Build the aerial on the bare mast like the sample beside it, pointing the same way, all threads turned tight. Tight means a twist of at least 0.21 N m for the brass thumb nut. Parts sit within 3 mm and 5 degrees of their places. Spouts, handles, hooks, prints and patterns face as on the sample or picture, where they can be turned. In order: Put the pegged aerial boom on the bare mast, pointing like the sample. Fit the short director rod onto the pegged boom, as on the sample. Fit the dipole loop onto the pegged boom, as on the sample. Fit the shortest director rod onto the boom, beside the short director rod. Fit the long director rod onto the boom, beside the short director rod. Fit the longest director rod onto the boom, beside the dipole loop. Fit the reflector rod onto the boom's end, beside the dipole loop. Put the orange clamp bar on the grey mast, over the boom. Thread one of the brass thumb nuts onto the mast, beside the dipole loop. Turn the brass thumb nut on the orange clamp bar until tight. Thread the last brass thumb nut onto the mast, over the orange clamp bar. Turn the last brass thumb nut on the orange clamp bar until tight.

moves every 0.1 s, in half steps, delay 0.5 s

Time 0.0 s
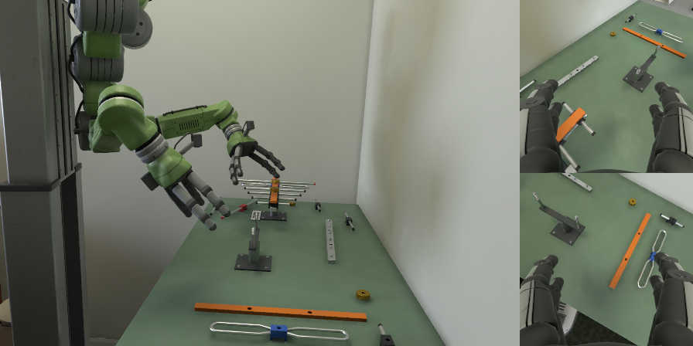C512 R474563453559579518545487411126t518426647i518574647m482574647r482426647e402531507 L501563548548562438420503441126t518574647i518426647m482426647r482574647e398532567

hold
Rt500506500i500494500m500494500r500506500
Rt500512500i500489500m500489500r500511500
Rt500511500i500489500m500489500r500511500
Rt500509499i500490499m500490499r500510499
Rt500506500i500489500m500489500r500511500
Rt500505500i500489500m500489500r500511500
Rt500505500i500488500m500488500r500512500
Rt500507500i500489500m500489500r500511500
Rt500508500i500489500m500489500r500511500
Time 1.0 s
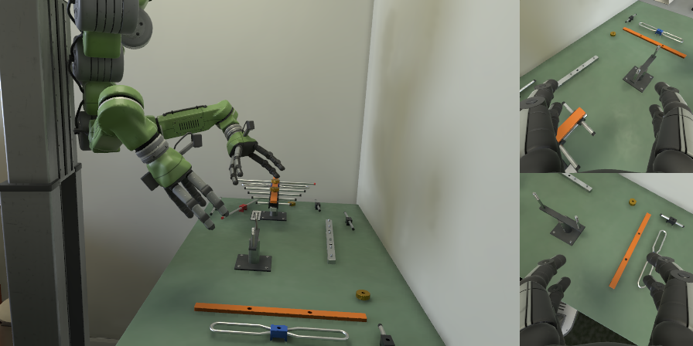C512 R474563453559579518545487411108t518438647i518562647m482562647r482438647e402531507 L501563548548562438420503441126t518574647i518426647m482426647r482574647e398532567

Rt500508500i500488500m500488500r500512500
Rt500509500i500488500m500488500r500512500
Rt500509500i500488500m500488500r500512500
Rt500509500i500488500m500488500r500512500
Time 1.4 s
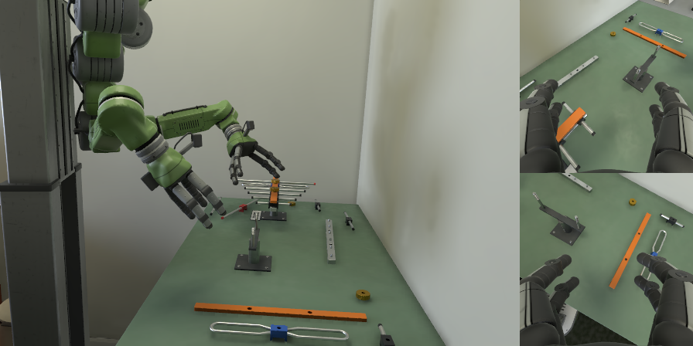C512 R474563453559579518545487411086t518446647i518548647m482548647r482452647e402531507 L501563548548562438420503441126t518574647i518426647m482426647r482574647e398532567

Rt500511500i500494500m500494500r500506500
Rt500512500i500495500m500495500r500505500
Rt500512500
Rt500508498i500485496m500485496r500515496
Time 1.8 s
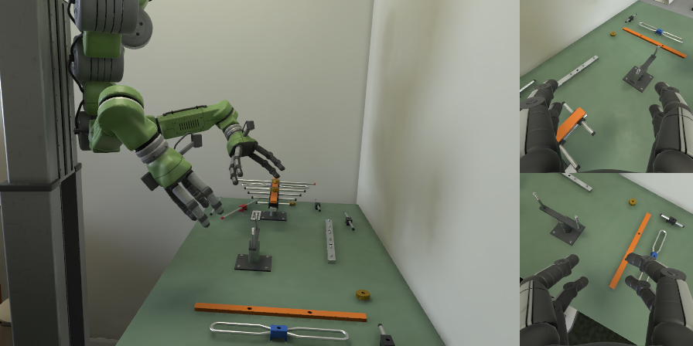C512 R474563453559579518545487411058t518458647i518532647m482532647r482468647e402531507 L501563548548562438420503441126t518574647i518426647m482426647r482574647e398532567

Rt500502500i500499500m500499500r500501500
Rt500501500
hold
hold
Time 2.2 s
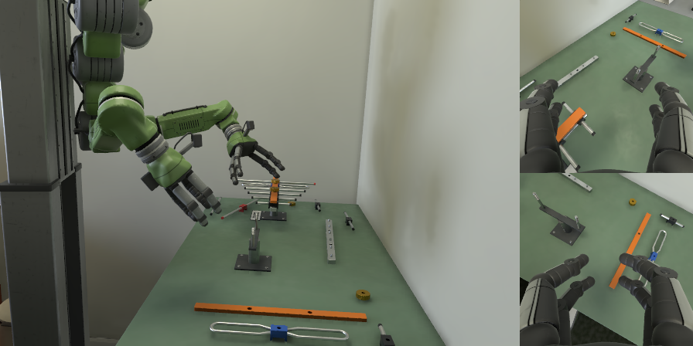C512 R474563453559579518545487411038t518471647i518525647m482525647r482475647e402531507 L501563548548562438420503441126t518574647i518426647m482426647r482574647e398532567

hold
Re500498500 Le502512500
Re498496500 Le502522500
hold
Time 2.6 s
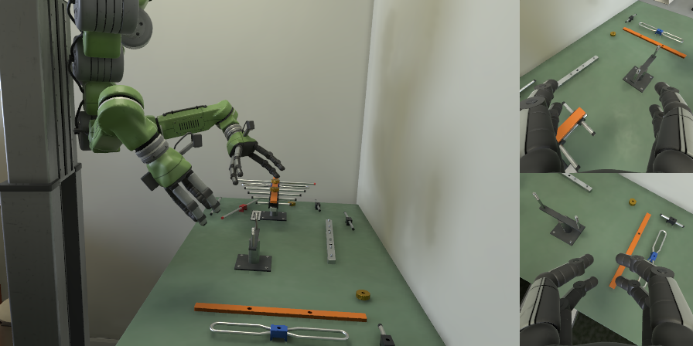C512 R474563453559579518545487411031t518476646i518523647m482523647r482477647e402531507 L501563548548562438420503441126t518574647i518426647m482426647r482574647e398532567

hold
hold
hold
B500500501
B503501508
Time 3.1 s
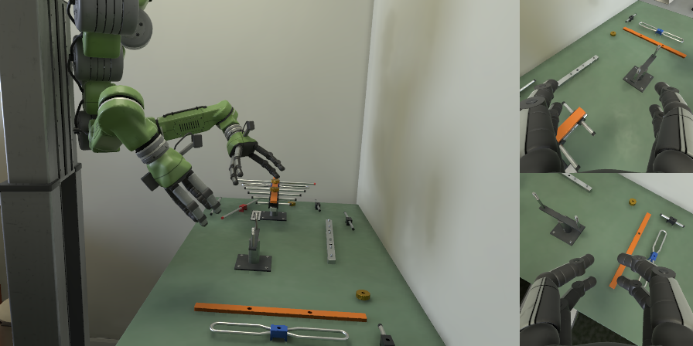C512 R474564453558579518545488411031t518476646i518523647m482523647r482477647e401530507 L501563549548562438420503441126t518574647i518426647m482426647r482574647e398534567

B507503520
L500500500 B512505534
B516506546
B520508556
B522510564
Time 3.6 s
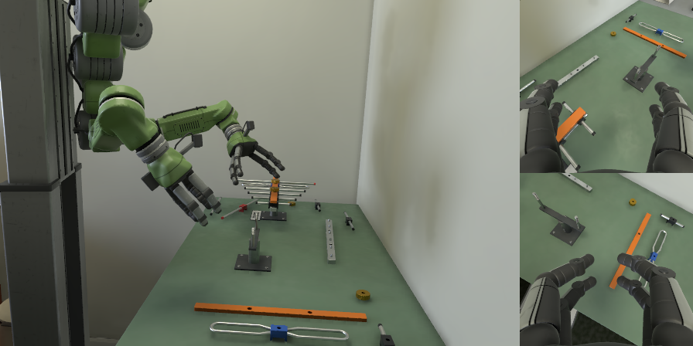C512 R475563454558579519545487412031t518476646i518523647m482523647r482477647e402530508 L501563549548562439420503440126t518574647i518426647m482426647r482574647e398535567

B524511571
R498498502 B525511574
B526511575
B525511574
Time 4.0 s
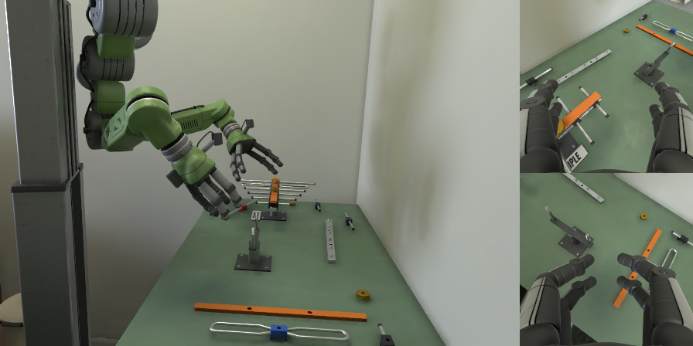C512 R486563466556579525554487417031t518476646i518523647m482523647r482477647e407530511 L502563563555562444427503432126t518574647i518426647m482426647r482574647e397534569

B524511571
B522510564
B519508554
B515506544
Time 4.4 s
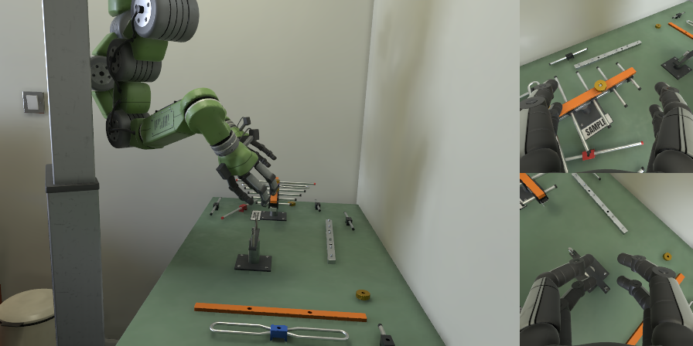C512 R506563497548579538573488433031t518476646i518523647m482523647r482477647e419530523 L498563596566562459445503416126t518574647i518426647m482426647r482574647e395534577

B511504532
B506502520
hold
hold
